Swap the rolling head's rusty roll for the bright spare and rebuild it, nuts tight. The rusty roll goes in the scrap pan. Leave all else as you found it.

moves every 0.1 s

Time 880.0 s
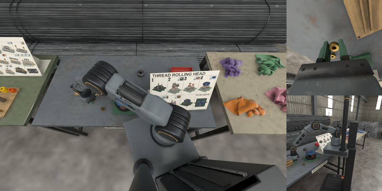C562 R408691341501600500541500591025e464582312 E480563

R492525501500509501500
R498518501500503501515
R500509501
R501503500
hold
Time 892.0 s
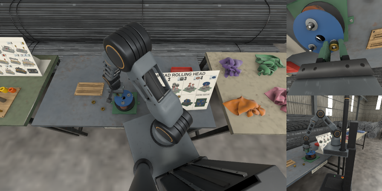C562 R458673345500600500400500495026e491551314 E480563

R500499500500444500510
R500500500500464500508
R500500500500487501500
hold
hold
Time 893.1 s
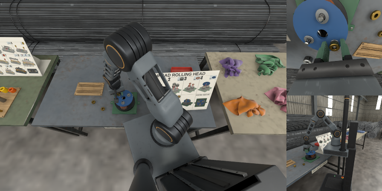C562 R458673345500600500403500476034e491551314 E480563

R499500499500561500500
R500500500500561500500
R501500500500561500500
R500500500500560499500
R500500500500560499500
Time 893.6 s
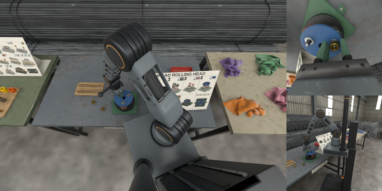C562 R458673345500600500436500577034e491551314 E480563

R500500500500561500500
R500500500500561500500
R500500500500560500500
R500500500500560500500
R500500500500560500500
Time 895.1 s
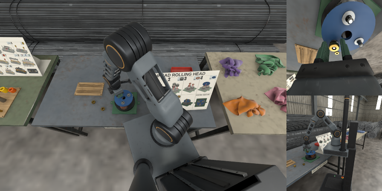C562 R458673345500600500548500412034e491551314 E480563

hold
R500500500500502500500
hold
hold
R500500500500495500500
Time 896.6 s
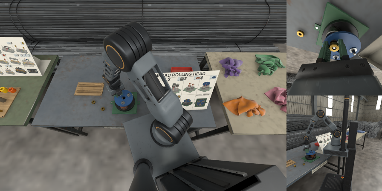C562 R458673345500600500575500567026e491551314 E480563

R501499500500439500500
R501499500500439500500
R501499500499439500500
R501499500500439500500
R501499500500439500500
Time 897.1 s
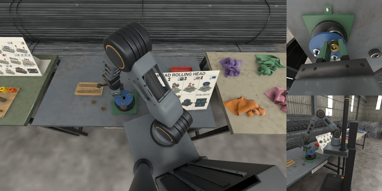C562 R458673345500600500472500596026e491551314 E480563

R501499500499439500500
R501499500500439500500
R501499500500440500500
R501499500500439500500
R501499501500440500500
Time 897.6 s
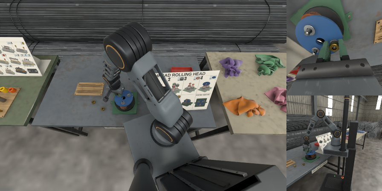C562 R458673345500600500401500517026e491551314 E480563

R500499501500440500500
R500499501500444500510
R500500501500464500508
hold
R500500501500498500500
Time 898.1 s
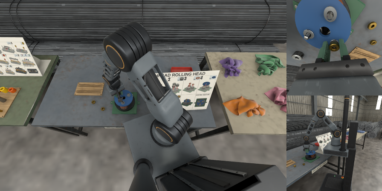C562 R458673345500600500417500444033e491551314 E480563

hold
hold
hold
hold
R500499499500525500500
R500499499500550500500
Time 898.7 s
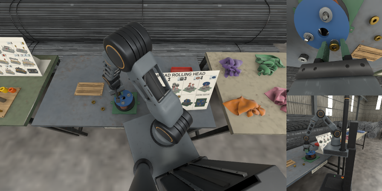C562 R458672345500600500406500466034e491551314 E480563

R500500500500560500500
R500500500500560500500
R500500500500561500500
R500500500500561500500
R500500500500561500500
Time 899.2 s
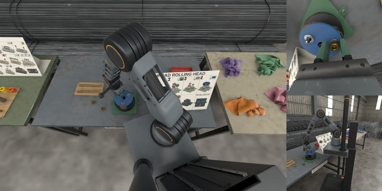C562 R458673345500600500428500569034e491551314 E480563

R500500500500560500500
R500500500500561500500
R500500500500561500500
R500500500499561499500
R500500500499560499500
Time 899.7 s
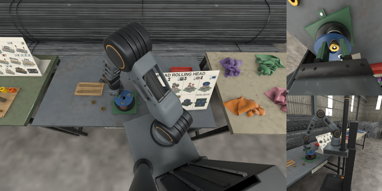C562 R458673345500600499531501595034e491551314 E480563

R500500500500560500500
R501500500500560500500
R501500500500561500500
R500500500500560499500
R500500500500560499500
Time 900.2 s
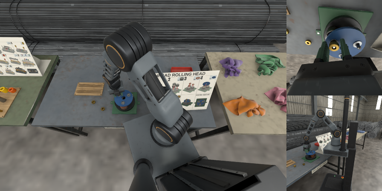C562 R458673345500600500599500514034e491551314 E480563

R500500500500561500500
R500500500500560500500
R500499500500561500500
R500500500500560500500
R500500500500557500466
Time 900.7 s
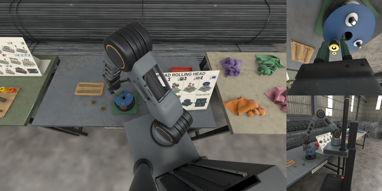C562 R458673345500600500557500418034e491551314 E480563

R500500500500536499500
hold
R500500500500502500500
hold
hold
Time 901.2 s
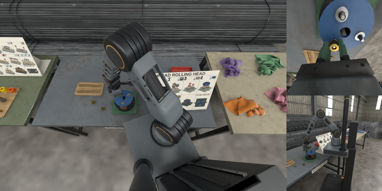C562 R458673345500600500537500407026e491551314 E480563

R501500500500496500500
R501500500500475500500
R501500500500452500500
R500500500500441500500
R500500500500439501500
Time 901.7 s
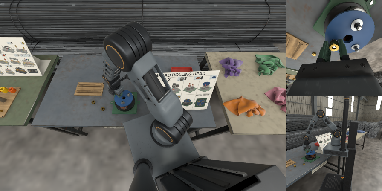C562 R458672345500600500588500453025e491551314 E480563

R500500500500439501500
R500500500500440500500
R500500500500439500500
R500500500500440501500
R500500500500439501500
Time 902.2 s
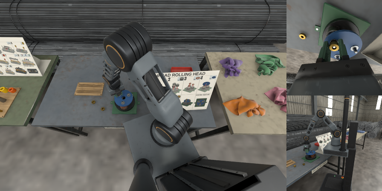C562 R458672345500600500581500558025e491551314 E480563

R500500500500440501500
R500500500500440501500
R500500500499439500500
R500500500499439500500
R500500500500439501500
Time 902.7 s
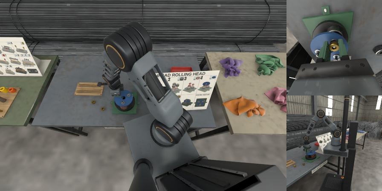C562 R458672345500600500483500599025e491551314 E480563

R500500500500440501500
R500500500500440500500
R500500500500439500500
R500500500500439500500
R500500500500440500500
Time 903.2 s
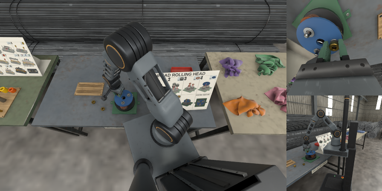C562 R458672345500600500404500528025e491551314 E480563

R500500500500440500500
R500500500500439500500
R500500500500443500510
R500500500500464500509
hold
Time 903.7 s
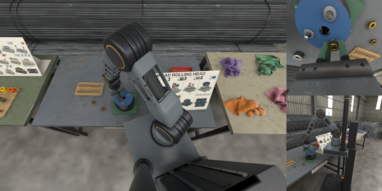C562 R458672345500600500417500444025e491551314 E480563

hold
hold
hold
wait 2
R501500500500524500500
R501500500500549500500
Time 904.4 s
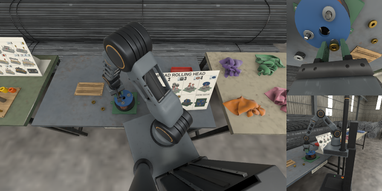C562 R458672345500600500410500455034e491551314 E480563

R500500500500560500500
R500500500500561500500
R500500500500560500500
R500500500500560500500
R500499500500560500500
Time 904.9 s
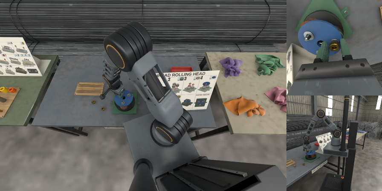C562 R458672345500600500420500561034e491551314 E480563

R500500500500561500500
R500500500500561500500
R500500500499560499500
R500500500499561499500
R500500500500560500500
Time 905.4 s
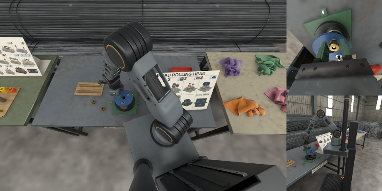C562 R458672345500600499519501598034e491551314 E480563

R500500500500561500500
R500500500500560500500
R500500500500561499500
R500500500500561499500
R500500500500560500500
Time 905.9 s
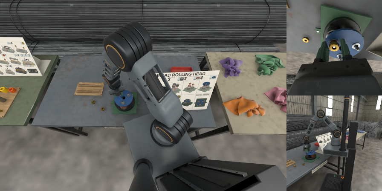C562 R458672345500600500597500525034e491551314 E480563

R500500500500561500500
R500500500500561500500
R500500500500561500500
R501500500500561500500
R501499500500561500500
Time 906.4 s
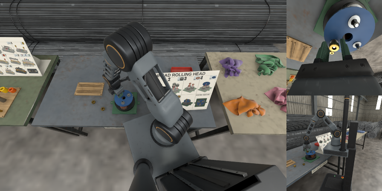C562 R458672345500600500564500424034e491551314 E480563

R500499500500560500500
R499500500500556499466
R500500500500535500500
R500500500500513500500
hold
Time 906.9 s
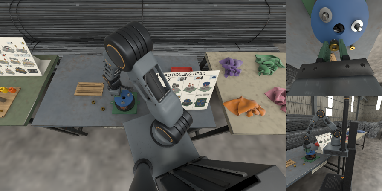C562 R458672345500600500493500400026e491550314 E480563

hold
hold
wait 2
R500500500500475500500
R500500500500450500500
R500500500500440500500
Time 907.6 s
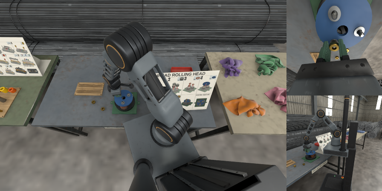C562 R458672345500600500529500404025e491551314 E480563

R500500500500440500500
R500500500500440500500
R500500500500440501500
R500500500500439501500
R500500499500439500500
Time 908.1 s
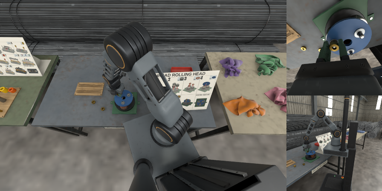C562 R458672345500600500599500484025e491550314 E480563

R500500499500440500500
R500500499500439501500
R501500499500439501500
R501500500499439500500
R501500500499440500500
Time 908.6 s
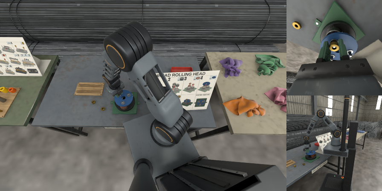C562 R458672345500600500558500582025e491550314 E480563

R501500500500439500500
R501500500500439501500
R501500500499440501500
R501500500500440500500
R501500500500439500500
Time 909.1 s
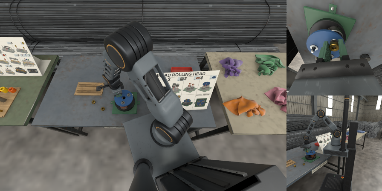C562 R458672345500600500452500588025e492550314 E480563

R501500500500439500500
R501500500500440500500
R501500500500440500500
R501500500500440501500
R500498500500439501500
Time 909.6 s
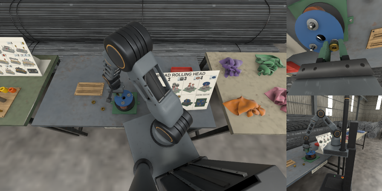C562 R458672345500600499400500496025e492550314 E480563

R500496500500443500500
R500497500500464500500
hold
R500500501500498500500
hold
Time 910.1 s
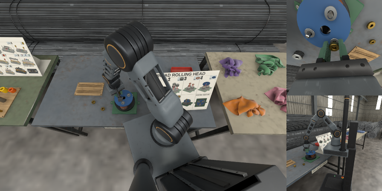C562 R458671345500600499417500444025e492550313 E480563

R500497500
R499487501500503500500
R496477502500509500500
R488479505500527500500
R480489508500544500500
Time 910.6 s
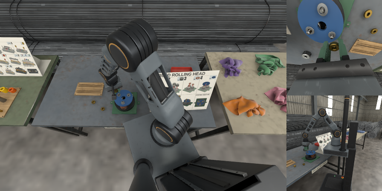C562 R456664346500600500408500461025e494547311 E480563

R475500509500554500500
R474506507500557500500
R474510504500558500500
R474514502500559500500
R474517499500558499500
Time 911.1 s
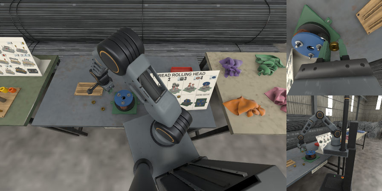C562 R441668349500600500426500568025e486554313 E480563

R475519497500558500500
R475522495500558500500
R475526493500558500500
R475533490500557500500
R477537489500554500500
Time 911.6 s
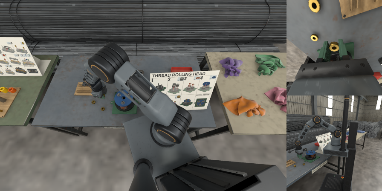C562 R429681346500600500513500599025e475567315 E480563

R484537491500540500500
R490534494500524500500
R496526497500511501500
R499518500500504501515
R500509500
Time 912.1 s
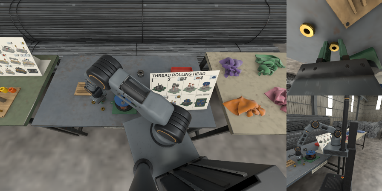C562 R424697343500600499552501585026e468579316 E480563

hold
R500500500
hold
hold
hold
hold
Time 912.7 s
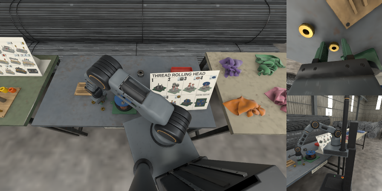C562 R424697343500600499552501585040e467580316 E480563

R500488500500500500460
R502474500500502499500
R509461499498509497500
R517454498495518494500
R526453497491529490500
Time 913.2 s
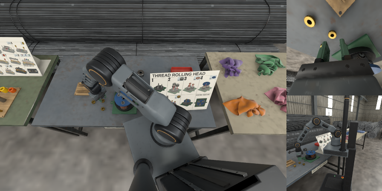C562 R427683343503600496563501578027e473569314 E480563

R533456495487538488500
R536464494484542489500
R536469494482543491500
R535475494481543494500
R533480494481543497500
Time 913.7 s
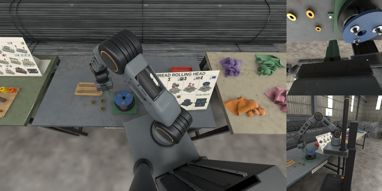C562 R443665341507594467597501522000e486557318 E480563

R532484494481544500500
R531489495481543503500
R529496497482542506500
R526504498485538508500
R520515499490529507500
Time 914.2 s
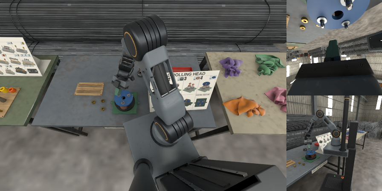C562 R461660338461575447580500440000e503551324 E480563

R513523500494518505500
R505524500497508502500
R501519500
R500511500
hold
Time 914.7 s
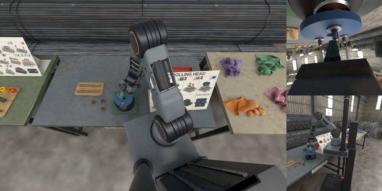C562 R464670338449570451569500428000e504557331 E480563

hold
hold
R500505500
R500510500
R500512500
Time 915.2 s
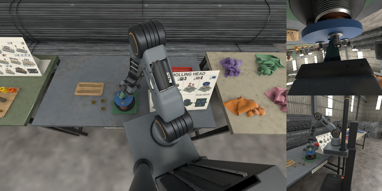C562 R464673338449571451569500428000e503558333 E480563

R501510499500500500540
hold
R500500500
hold
hold
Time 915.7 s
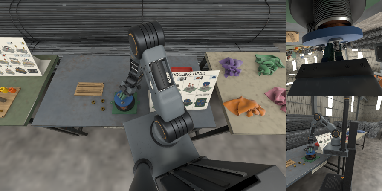C562 R464674338449571451569500428008e503560334 E480563

hold
hold
R499498500
R499495500
R500492500
R500491500
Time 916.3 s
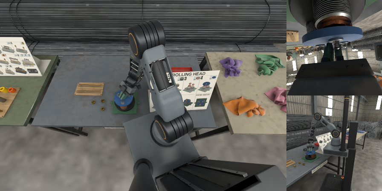C562 R464673338449571451569500428008e503559333 E480563

R500493500
hold
hold
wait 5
R500496500
R500489500
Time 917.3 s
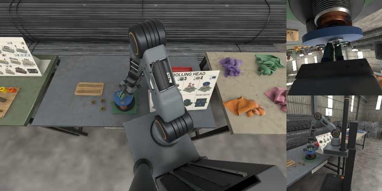C562 R464672338449571451569500428008e504558332 E480563

R500482500
R500478500
R500476501
R499475504
R498475510
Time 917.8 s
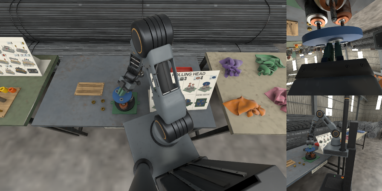C562 R464660339449571451569500428008e507551326 E480563

R497479520
R494483529
R491490538
R490499545
R489510550
